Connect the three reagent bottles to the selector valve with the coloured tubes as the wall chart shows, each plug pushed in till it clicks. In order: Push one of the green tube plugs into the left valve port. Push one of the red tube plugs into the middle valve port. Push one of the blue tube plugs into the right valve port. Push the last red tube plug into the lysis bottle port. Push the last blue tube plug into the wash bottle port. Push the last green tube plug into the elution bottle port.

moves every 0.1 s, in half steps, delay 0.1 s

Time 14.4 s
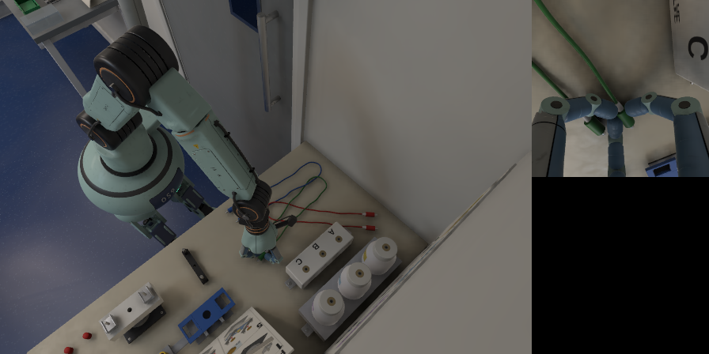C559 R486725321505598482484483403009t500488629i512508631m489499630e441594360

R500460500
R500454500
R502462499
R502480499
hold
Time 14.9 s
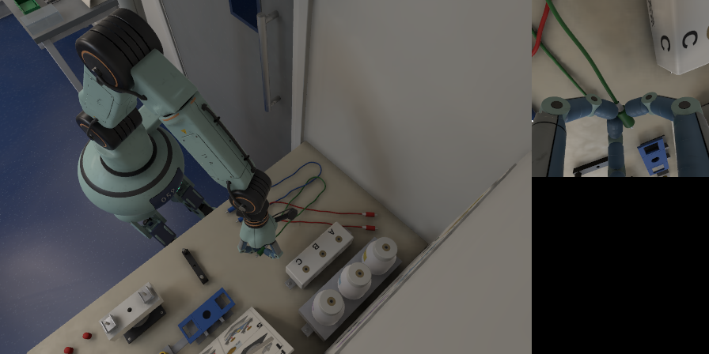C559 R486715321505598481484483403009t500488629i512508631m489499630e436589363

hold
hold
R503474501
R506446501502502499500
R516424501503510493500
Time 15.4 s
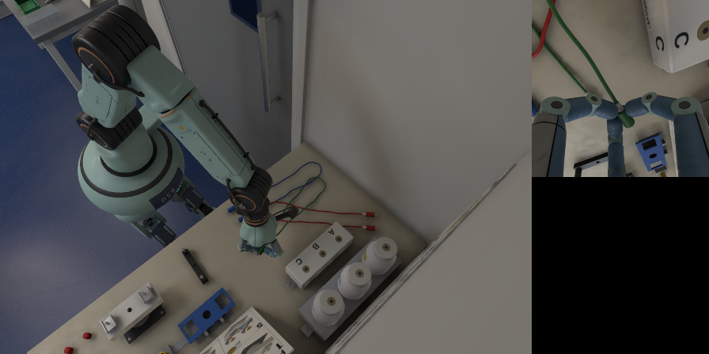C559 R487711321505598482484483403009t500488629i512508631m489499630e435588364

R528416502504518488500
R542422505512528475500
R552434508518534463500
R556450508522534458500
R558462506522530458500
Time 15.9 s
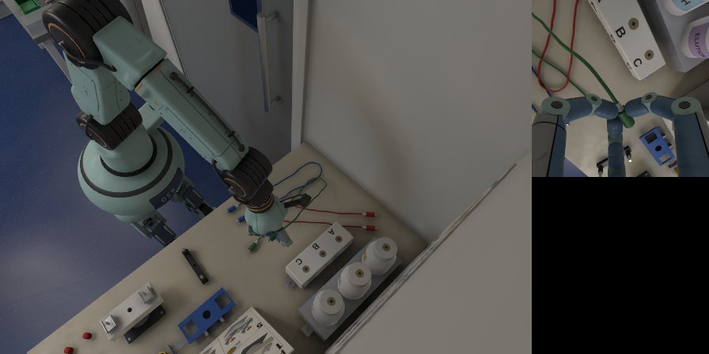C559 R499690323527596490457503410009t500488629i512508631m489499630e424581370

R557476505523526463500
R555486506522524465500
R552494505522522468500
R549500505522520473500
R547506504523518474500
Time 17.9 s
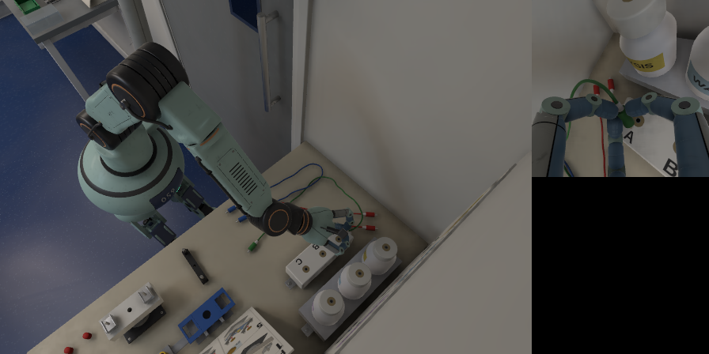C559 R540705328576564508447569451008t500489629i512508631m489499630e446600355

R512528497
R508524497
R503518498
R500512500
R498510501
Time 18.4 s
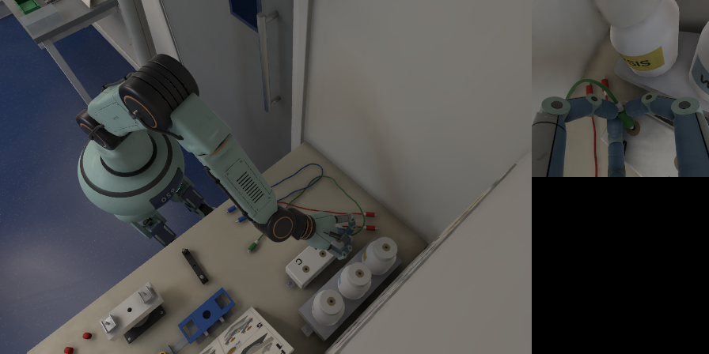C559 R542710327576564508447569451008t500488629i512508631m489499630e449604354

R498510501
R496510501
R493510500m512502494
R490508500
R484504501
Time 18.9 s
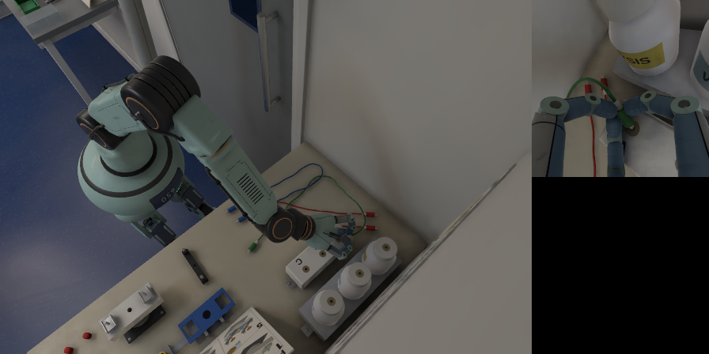C559 R542711327576564508447569451009t500487630i513505631m490497629e449604353

R480504502
R477506501
R476508500
R478510500t500509496i482494490m513501492
R484510499
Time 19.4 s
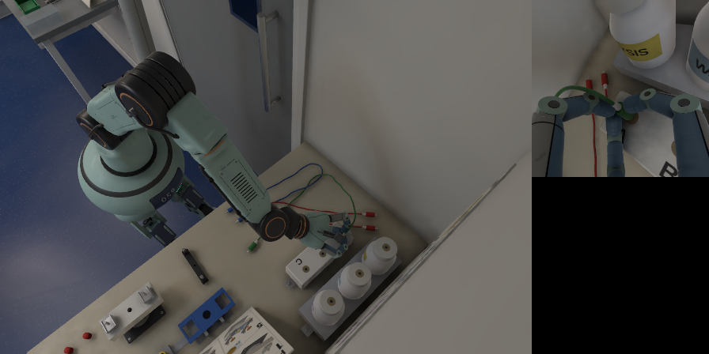C559 R538710328577564508447569450011t500486630i515504632m491497630e448603354

hold
Ri481493488
hold
hold
R498512501t500511494i478492485m515500490
R498518501t500514491i474489480m519498485
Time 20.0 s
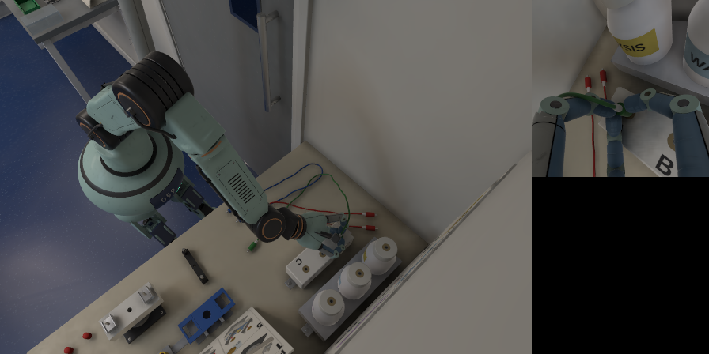C559 R537711328577564508448569450010t500487630i515504633m491496630e447602353

R498522501i474489479m520497484
R498524501t500515490i473488478
R498524501
R498526501
R498528501
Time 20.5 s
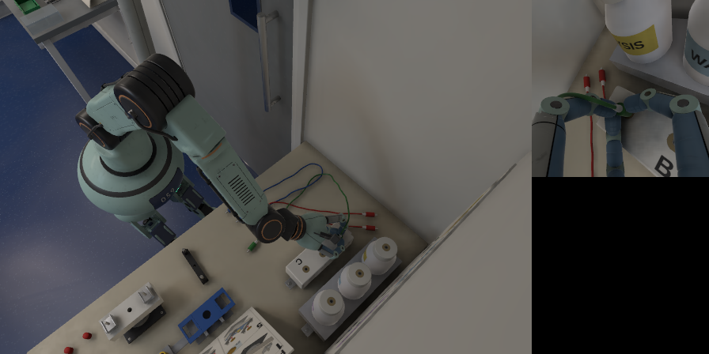C559 R537712328577564508448569450010t500487630i515504633m492495629e448603353

hold
hold
hold
R499528503
R499530503
hold
hold
R499532503
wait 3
R501532502
R501534502
hold
hold
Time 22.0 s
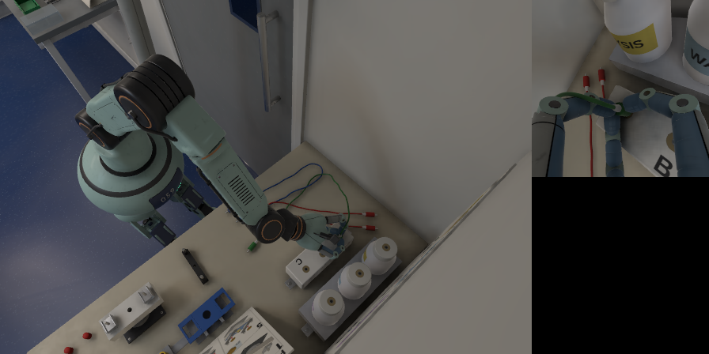C559 R537712328577564508448569450011t500486630i515503633m492494629e448604353

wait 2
R501518502t500515492i475491481m517501487
R500504500t500514493i477490483m515500488
R500502500503500501500t500509496i482493488m511502492
Rt500500499i493500495m500507498
Rt500494502i502504499m491512502
Rt500493502i503505499m490513503
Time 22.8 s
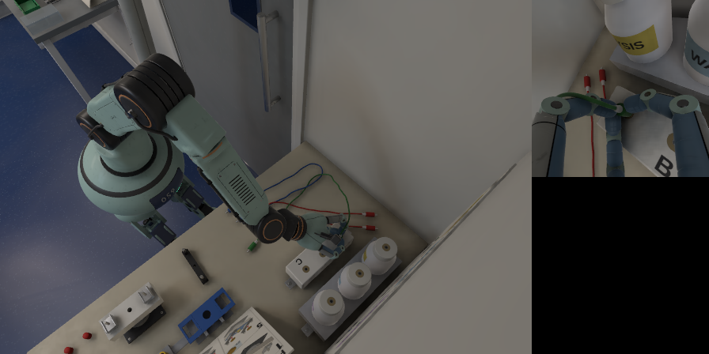C559 R537712328576564509447569451010t500486630i515505633m491496629e447603353

Rt500493503i503505500m489515505
R497506499t500495502m488515506
Rt500496501i501501500m488517506
Rm488518506
Rt500499500m488519507
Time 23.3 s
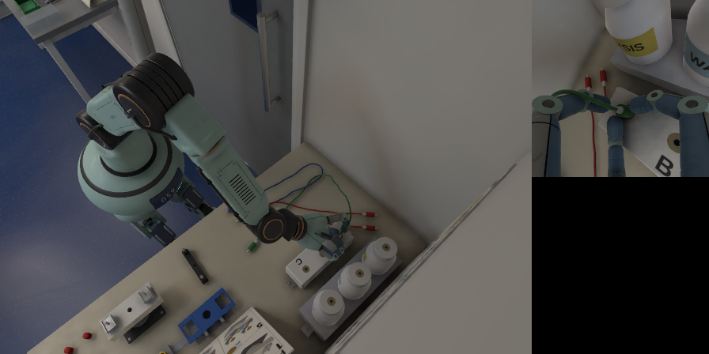C559 R537711328576564509447570452021t500478633i517511633m487501628e447603353

Rm487520508
Rt500501500m487522508
R497514499497500499500m486521509
R497514499t500501500m485522509
Rt500501500m485523509
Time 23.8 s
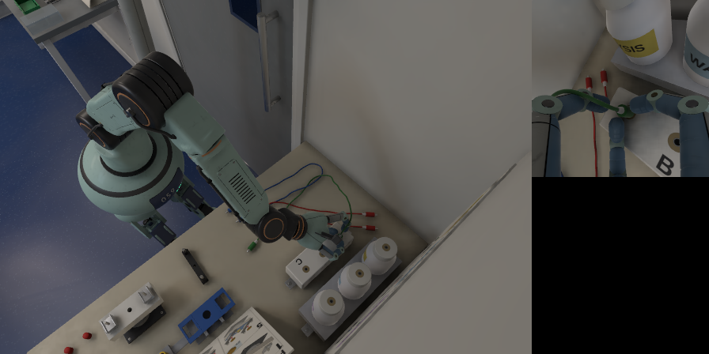C559 R537710328576565509446570452022t500478633i518510632m485504629e447602353

Rt500501499m485524508
R498514501t500501499m485525508
R501512502m484526507
R504510502t500501500m484526507
R504510502t500505500i496497500m497512506
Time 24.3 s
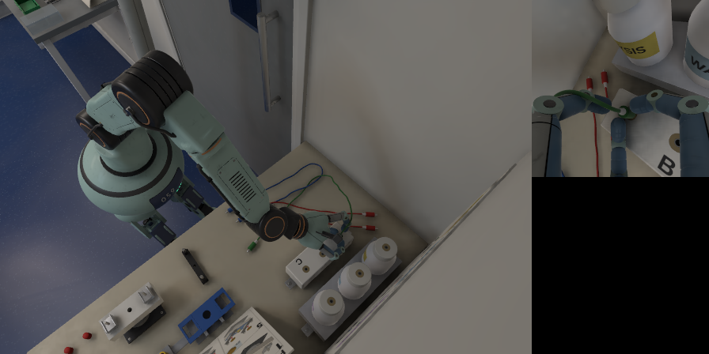C559 R538710328576565509446569452023t500480632i518510632m484507632e447602354

Rm501503502
Rt500504500i496497500m503499500
Rt500504500i500501500m504499500
Ri500501500m504500501
Rt500504501m499503502
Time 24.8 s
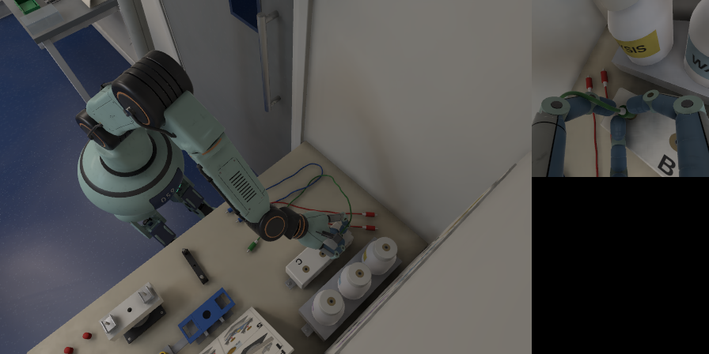C559 R538710328575565509446569452013t500487632i516509633m488503631e447602354

Rt500504501
Rt500504500m498505501
Rt500505499
Rt500502498i495498498m504502500
Rt500506495i490494494m509498496
Rt500509492i485491489m514495492
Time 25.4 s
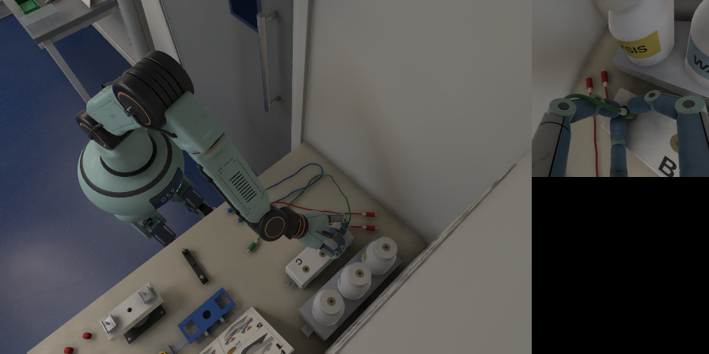C559 R538710328576565509447569451010t500491633i515509633m488503631e447602354

Rt500510493i485491489m514496491
hold
hold
R500508500t500513491i480489485m517495487
R500512500t500514489i479488483m519494485
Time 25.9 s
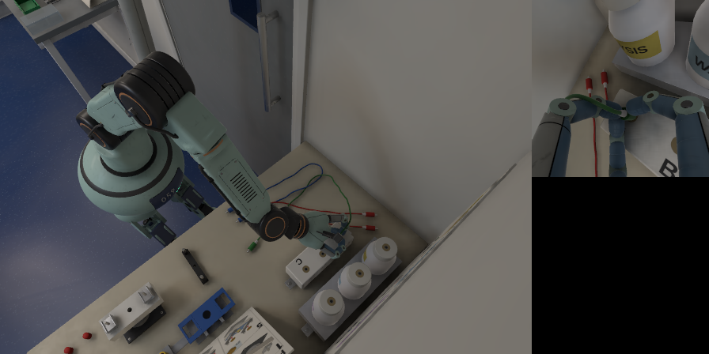C559 R538710328576564508447569451006t500493631i514508632m491500630e447603354

R500518500498500501500
R500522500
R500524500i479488483
R500526500
hold
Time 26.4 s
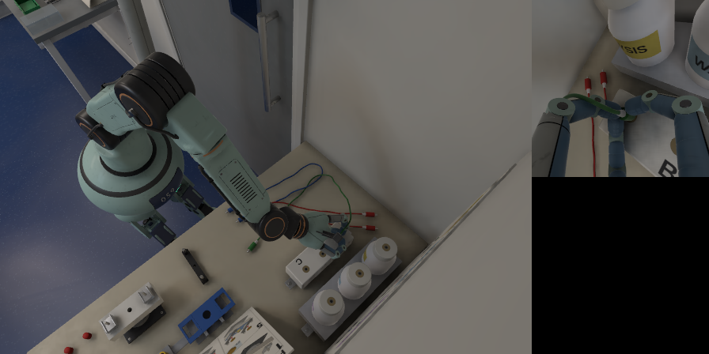C559 R538711328576564508447569450006t500491630i514506631m491498629e448603353

hold
R501526502
R503528501
R503530501
hold
R503532501
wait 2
R503516501t500515491i480492485m515495487
R500504500t500505497i488496493m506500495
R500502500t500494502i499502500m495506502
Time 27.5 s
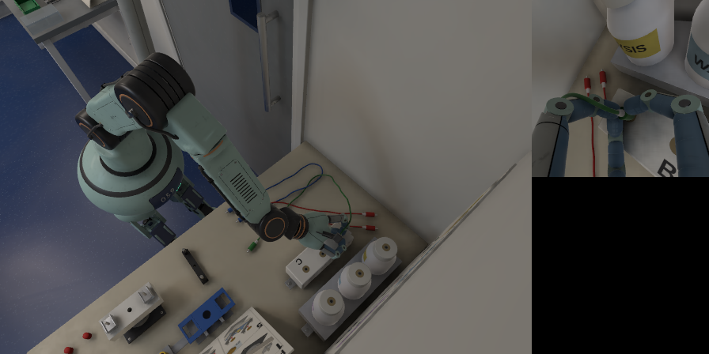C559 R538711328576565508447568450006t500491630i514506631m491498629e447603354

Rt500490502i503504501m491508503
R496502501t500489503i503504502m490510504
R490500500t500490502i504504502m489512505
R477498499501500504500t500490501i505503501m487514505
R463492496498500511500t500492500m487515504
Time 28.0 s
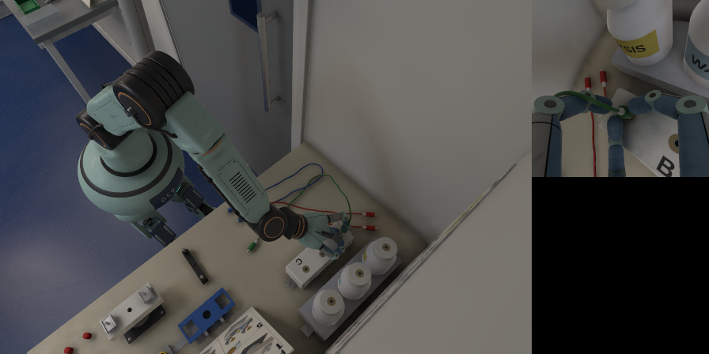C559 R537710328576565508447569451020t500480633i517510633m486501630e447602354

R449480493497500517500t500492499i504502499m486516503
R441464492498500521500t500499500m495508501
R438456491498500521500t500502500i502501500m502500500
R444458492498500518500m505496499
R465472495499500513500m505495499
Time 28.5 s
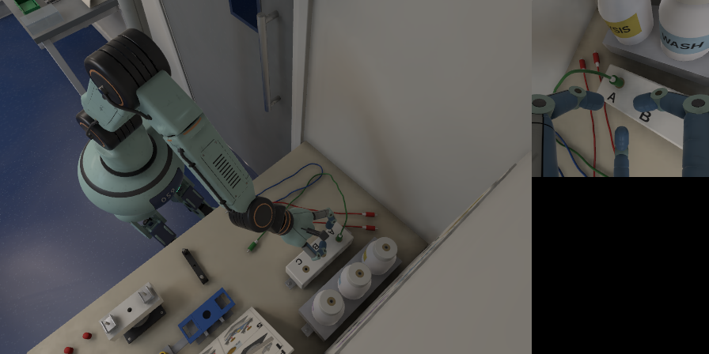C559 R524704326565575507437559450041t500472633i522512632m473518634e437592358

Rt500501500
hold
hold
R505474504493490500500
R513448508483478497500
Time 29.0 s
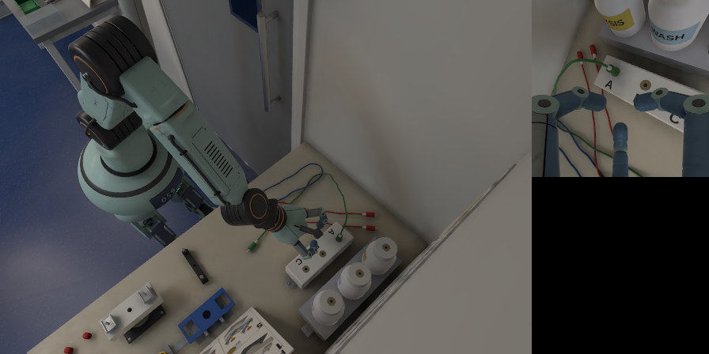C559 R519700326561579506434555449036t500474633i522513633m478513633e433589361

R522448511468458495500
R529460514455440495500
R533470516449432496500
R532478519449432496500
R535484519450430498500
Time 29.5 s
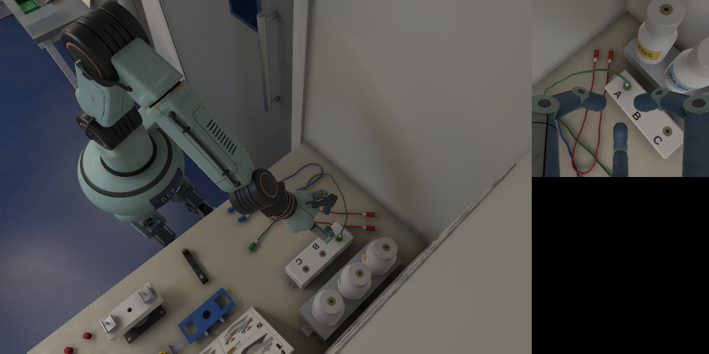C559 R526688329560579506472529408035t500474633i522513633m478513633e432586365

R538488520453430503500
R541490521454428507500
R541494521458430509500
R541500521461430510500
R542502522464426510500
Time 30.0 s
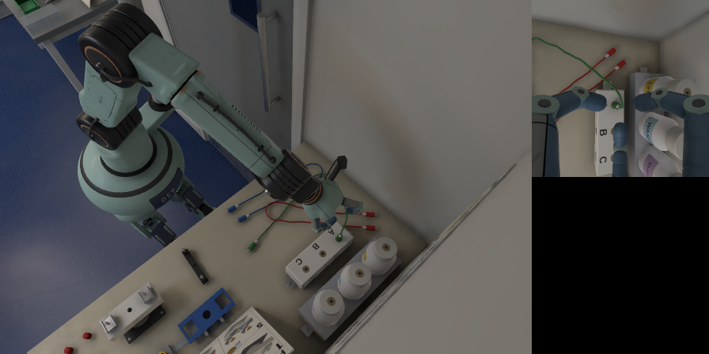C559 R535685334552585508531490405035t500474633i522513633m478513633e438589366

R544506521466426511500
R544512521468424510500
R542516522471422510500
R541520521475422510500
R539524522478422508500
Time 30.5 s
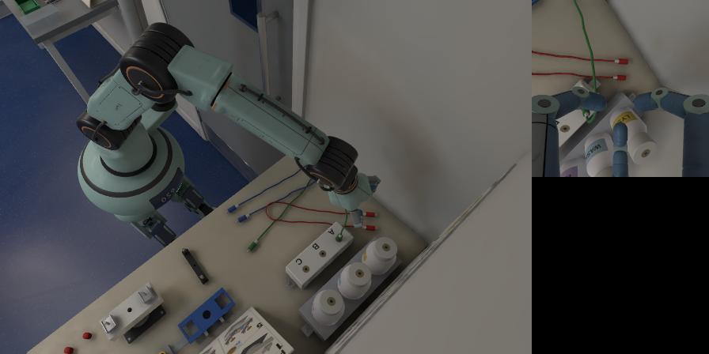C559 R547688340535593511586473456035t500474633i522513633m478513633e450599365

R538532520481422508500
R541544521484422511500
R544558521489430512500
R538574520494454509500
R527582515498480504500
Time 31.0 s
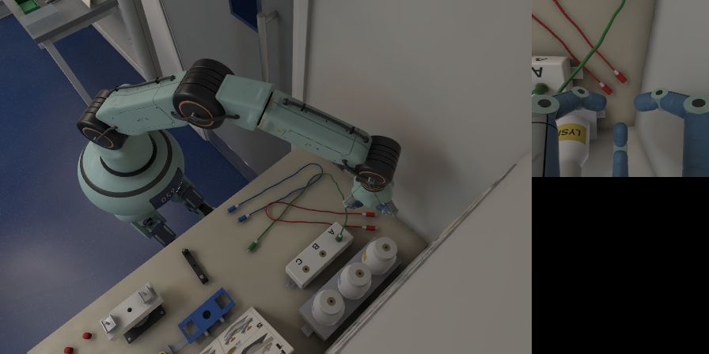C559 R558700346514598514593482533035t500474633i522513633m478513633e470626365

R514570510
R505554504
R503528501
hold
R500500500
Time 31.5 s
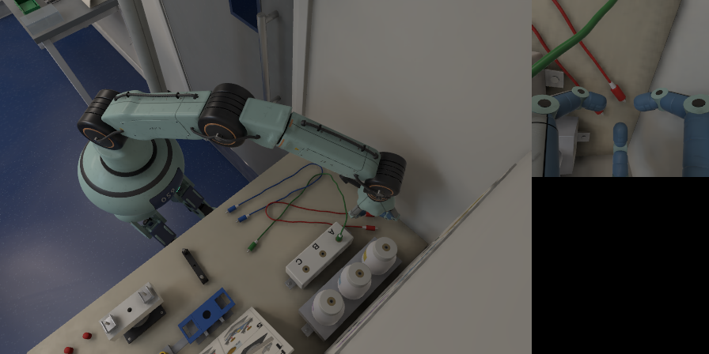C559 R561715348512598514591483538035t500474633i522513633m478513633e473633365

hold
R499504498
R499518496500502500500
R499534496500504500500
R498540497500506500500
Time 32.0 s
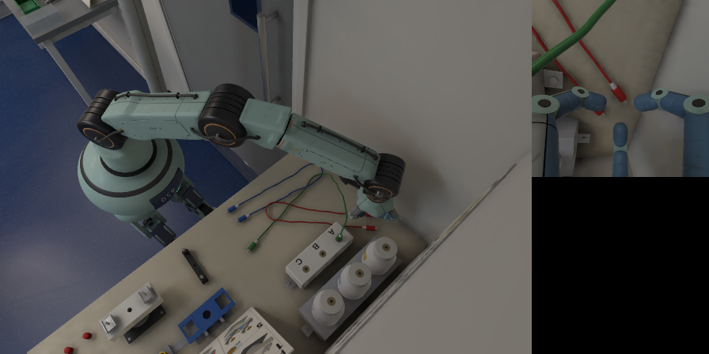C559 R561716348513598514591483537035t500474633i522513633m478513633e473633365

R499540498500506500500
R500534500
R500528500
R500522500
R500516500
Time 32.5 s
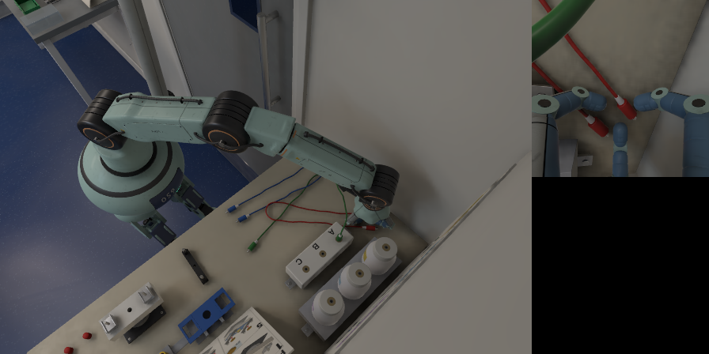C559 R561726347513598514593483534035t500475632i522513633m478513633e475638364

hold
Rt500502502i495498500m504497500
R503512501
Ri495498500m504497500
Rt500501502i496497500m505498500
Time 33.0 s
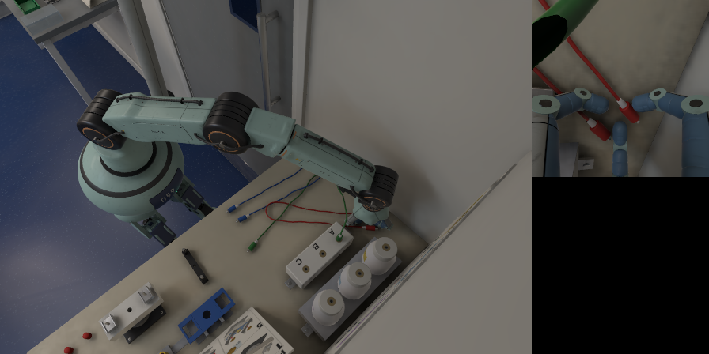C559 R561727347513598513593484534028t500478630i519511633m481511633e475638364

Rt500501502i496497500m505498500
Rt500502502i496497500m505498500
Ri495497500m505497500
Rt500502503i500500499m500500499
Rt500502502i500501499
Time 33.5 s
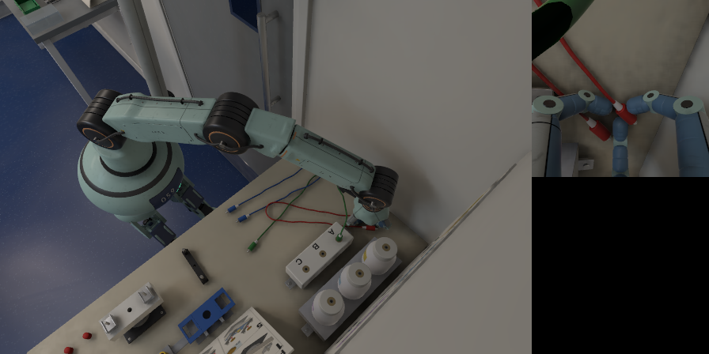C559 R561727347513598513593483534019t500481630i515508633m486508633e475638364

Rt500499501i495498497m503498498
Rt500501499i489495494m509495495
Rt500505497i485492490m514492491
R501506502t500507497i485492489m515493490
R501502502i485492490
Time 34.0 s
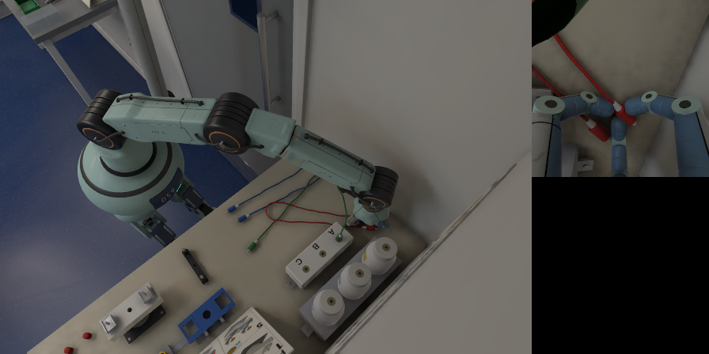C559 R561727347513598513593483534013t500484629i513506632m487503631e475639364

R501494502m514496491
R501486502t500505498i484492490m514498492
R500476500
R500468500
R500462500
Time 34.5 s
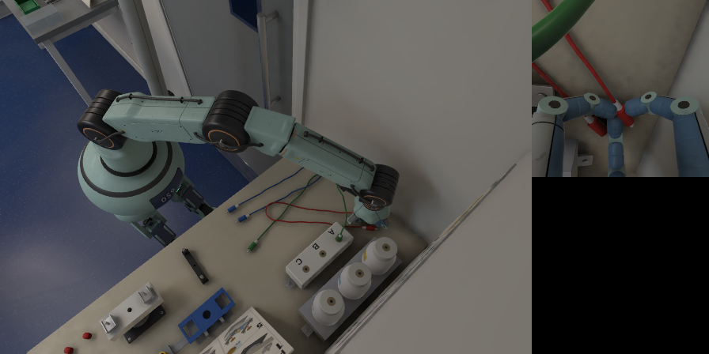C559 R561724347513598514593483534010t500487629i512507632m489499630e474636364

R502454499
R502460499
R500482500
hold
hold
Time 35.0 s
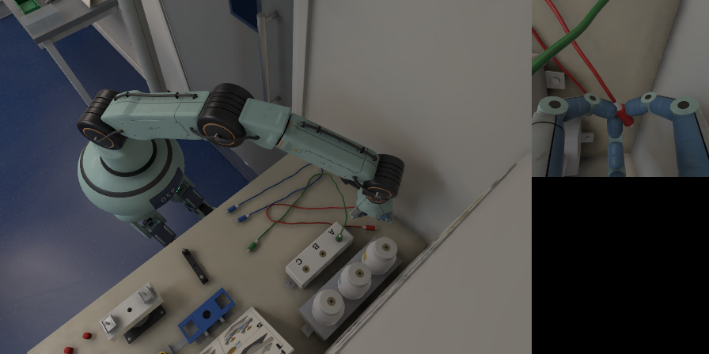C559 R561715347514598514592483534010t500487629i512507632m489499630e473632365

hold
hold
Rt500506496i483489486m516498489
Rt500512491i476485477m523494480
Rt500514490i474485475m524493478
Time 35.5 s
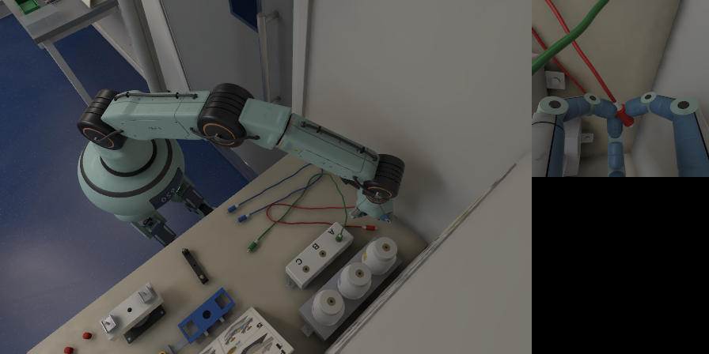C559 R561715347513598514593483534009t500487629i512507632m490497629e473633365

Rt500515490i473483474m525495479
Ri476481475
Ri477479476
Rt500514490i478478475m525497479
hold
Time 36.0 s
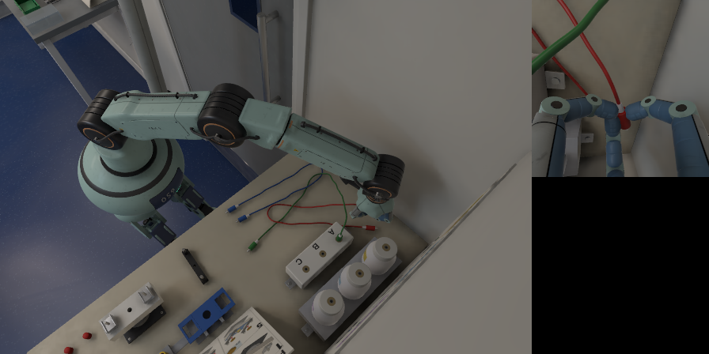C559 R561715347513598514593483534007t500489629i508510632m491495629e473633365

R500494500t500513490i480478476m524499480
R499472498500502500500t500511492i482479480m522501484
R495448496500508500500t500509494i484480483m520502487
R489430491504530502500t500508494i486481484m519503488
R480426485507552503500t500508495i487481485m518504489
